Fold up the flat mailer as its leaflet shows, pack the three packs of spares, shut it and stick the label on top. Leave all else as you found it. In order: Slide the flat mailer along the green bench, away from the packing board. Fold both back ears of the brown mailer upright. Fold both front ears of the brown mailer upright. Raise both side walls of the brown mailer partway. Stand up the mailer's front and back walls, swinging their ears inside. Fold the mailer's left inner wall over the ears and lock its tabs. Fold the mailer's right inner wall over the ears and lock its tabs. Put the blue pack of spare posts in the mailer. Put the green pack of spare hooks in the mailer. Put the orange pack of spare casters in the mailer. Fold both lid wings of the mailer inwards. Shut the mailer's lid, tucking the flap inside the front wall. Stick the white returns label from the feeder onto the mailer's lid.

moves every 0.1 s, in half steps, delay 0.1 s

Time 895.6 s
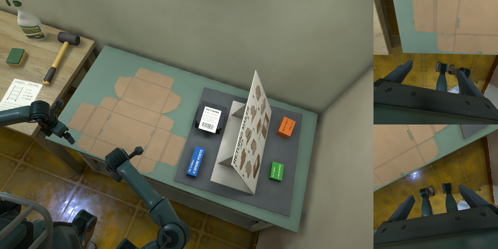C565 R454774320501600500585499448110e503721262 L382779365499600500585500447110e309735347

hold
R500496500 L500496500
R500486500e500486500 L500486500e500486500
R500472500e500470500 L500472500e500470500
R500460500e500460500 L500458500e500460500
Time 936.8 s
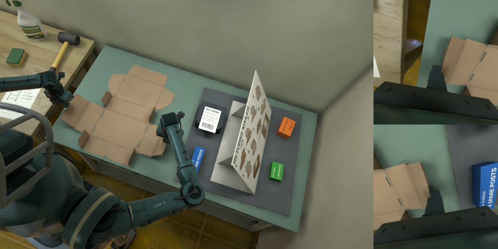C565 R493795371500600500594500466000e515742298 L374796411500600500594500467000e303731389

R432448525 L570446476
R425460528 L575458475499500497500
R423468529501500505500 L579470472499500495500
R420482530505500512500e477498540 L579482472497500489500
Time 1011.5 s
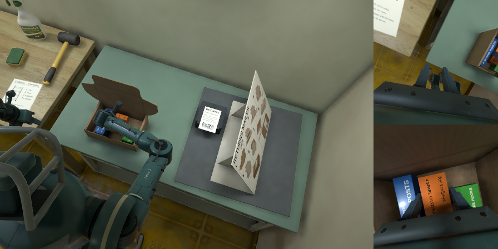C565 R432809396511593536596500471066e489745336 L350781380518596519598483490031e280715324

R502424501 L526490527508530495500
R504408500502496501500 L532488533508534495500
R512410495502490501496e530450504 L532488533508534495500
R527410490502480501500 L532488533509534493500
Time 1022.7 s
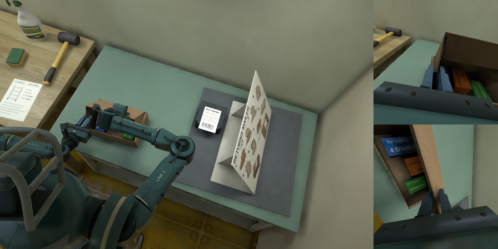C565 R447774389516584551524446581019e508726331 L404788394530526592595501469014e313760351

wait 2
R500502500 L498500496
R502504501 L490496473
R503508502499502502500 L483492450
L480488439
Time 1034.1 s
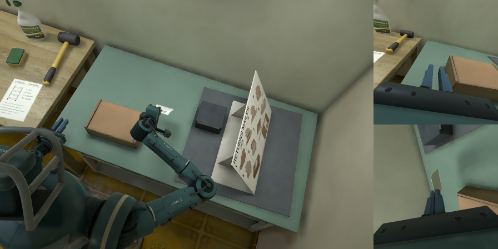C565 R477764391523564573481577439000e521749308 L379785387530526592595501469014e292743339

R399516499e426544554
R397518498e413554546
R397520498e400564536
R400520497e392568522
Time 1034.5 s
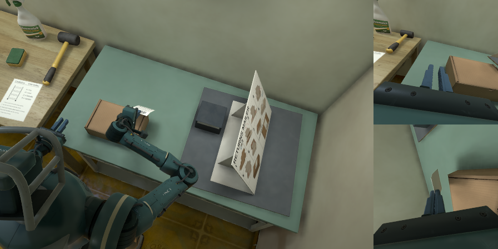C565 R458766390523564573481577438000e508757317 L379785387530526592595501469014e292743339

R404522497e391564508
R427528499e412552495
R453534498e443542483
R478540498e465538473
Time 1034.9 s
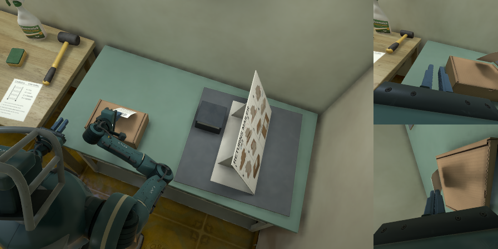C565 R437772390523565573481576438000e483772318 L379785387530526592595501469014e292743339

R492544498e479536465
R496542491e484536460
R496536486e482532459
R495534485e484530460
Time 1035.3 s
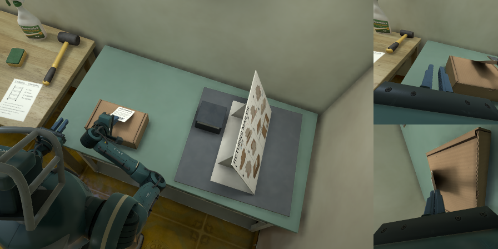C565 R435780389523564573481576438000e480778312 L379785387530526592595501469014e292743339

R495534488e490522469
R498532492e499514478
R500528496e504508486
R499518497e504504493
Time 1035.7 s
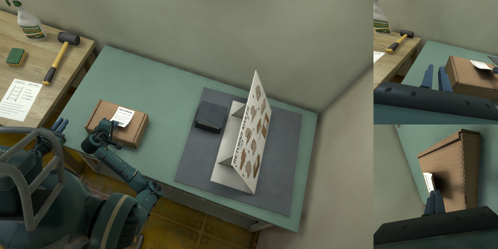C565 R434788386523564573481577439000e478783306 L379785387530526592595501469014e292743339

hold
R500500500
hold
hold
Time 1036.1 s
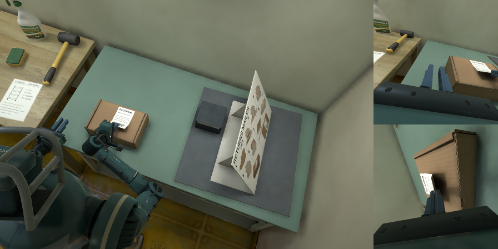C565 R434790386523564573481577439000e478784305 L379785387530526592595501469014e292743339

hold
R500500500500500500514
hold
hold
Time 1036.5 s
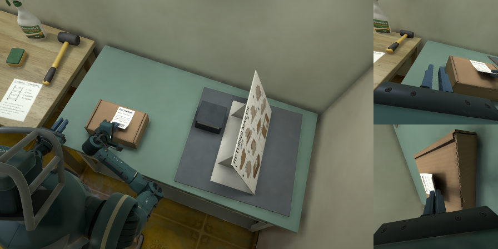C565 R434790386523564573481577439012e478784305 L379785387530526592595501469014e292743339

hold
R500496500
R500490500e490504497
R495482488e478510487
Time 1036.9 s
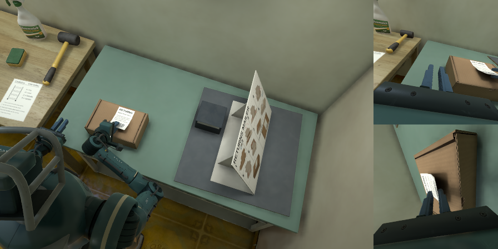C565 R434789386523564573481577439014e477784305 L379785387530526592595501469014e292743339

R489472471e472514481
R490468466494500503500e463514483
R493474477484500507500e457506498
R501490498466502510500
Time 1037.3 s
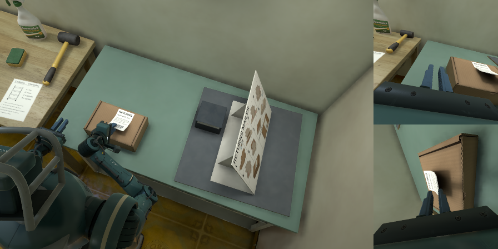C565 R432783380522567571480574436014e472786302 L379785387530526592595501469014e292743339

R509506524450502515500
R510510531446500517500
R506508525457500514500
R502506520468498511500e504464549
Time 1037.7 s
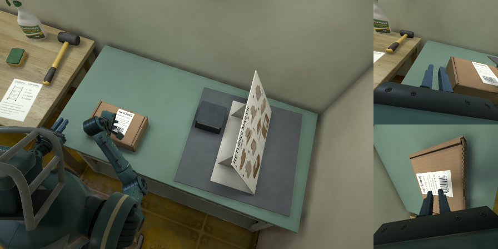C565 R434784385513591540473542414014e461780313 L379785387530526592595501469014e292743339

R503506518473500510500e562446564
R509506517472502509500e575436565
R515510523459502511500e544430563
R512516528451500516500e510432557
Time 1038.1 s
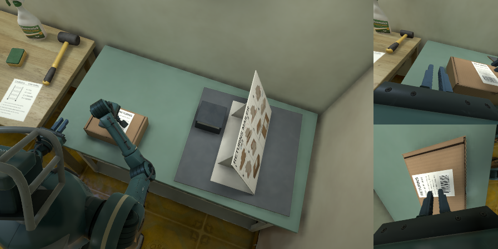C565 R435786389506599516470517406014e472767326 L379785387530526592595501469014e292743339

R507536520464500514500e498462531
R502556508e497500501
R500550500497500501500e500514488
R499532497
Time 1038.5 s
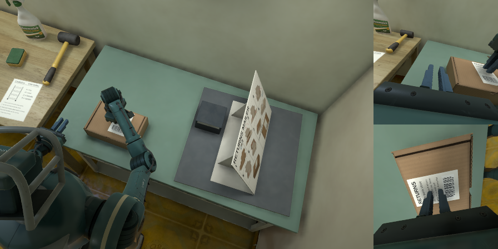C565 R436795392500600500470500405014e471763330 L379785387530526592595501469014e292743339

R500514500
hold
R500498500
R500486500500500500515
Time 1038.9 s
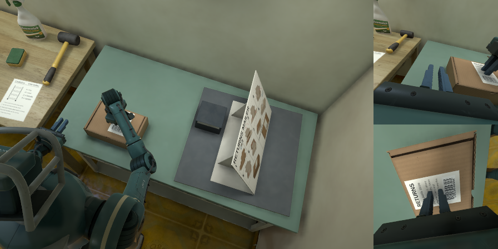C565 R436796392500600500470500405014e471764329 L379785387530526592595501469014e292743339

R500480500
R500484500500500500522
hold
R500498500500500500519
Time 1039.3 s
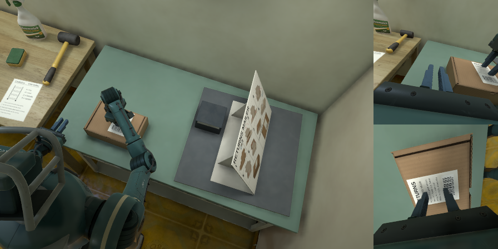C565 R436793392500600500470500405042e471763330 L379785387530526592595501469014e292743339

R500498500
R500498500500500500518
R500500500
R500504500
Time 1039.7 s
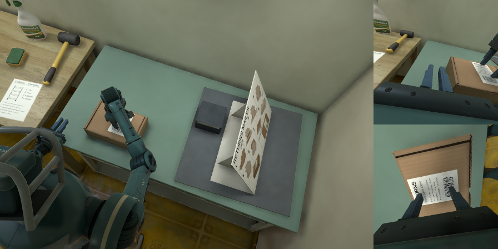C565 R436793392500600500470500405069e471763330 L379785387530526592595501469014e292743339

R500516500
R500526500
R500522500
R500512500
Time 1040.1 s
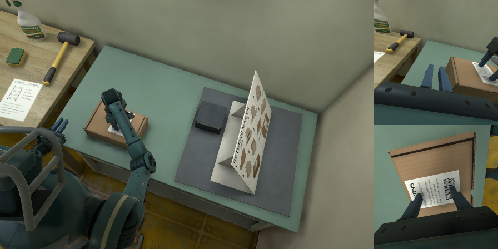C565 R436796392500600500470500405069e471764329 L379785387530526592595501469014e292743339

hold
hold
R501476498
R502442497e508476518
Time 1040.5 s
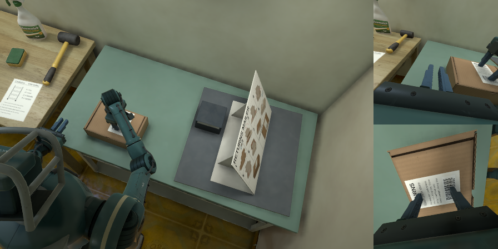C565 R436796392500600501470501405069e471764329 L379785386530526592595501469014e292743339

R509422493e538456527
R519428483e567444523
R532436470e583442512
R540442459e588448501
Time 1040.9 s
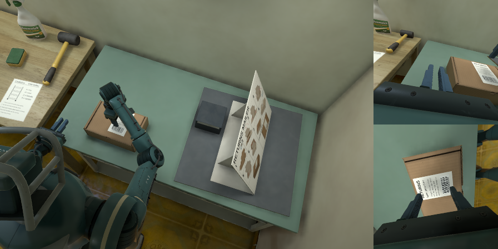C565 R440779388500600501470501405069e484753333 L379784387530526592595501469014e292743339

R544446456e583450493
R542450460e571454490
R525468473e541470494
R509490489
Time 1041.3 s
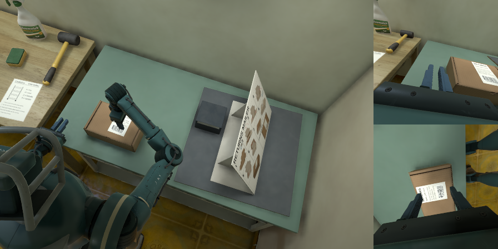C565 R448769380500600501470500405069e498744332 L379785387530526592595501469014e292743339

hold
hold
hold
hold
